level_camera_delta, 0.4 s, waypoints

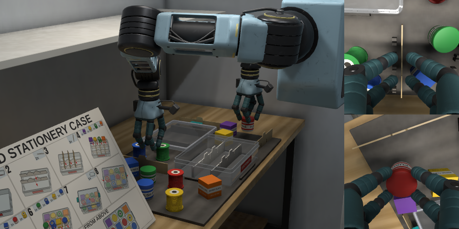R 251 485 1523, 0 100 0, -74 0 -67, 23, tips 19 -20 131, 19 20 131, -19 21 131, -19 -21 130. L -67 484 1274, 0 100 0, -45 0 -89, 10, tips 19 13 131, 19 -13 131, -19 -13 131, -19 13 131. Base. Camera 580, 0 30 95, 100 1 0

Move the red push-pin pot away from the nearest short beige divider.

R500536500500500500484t500504499i500493498m500493498r500506498 L500500500500500500501t500500500i500500500m500500500r500500501 B500500500
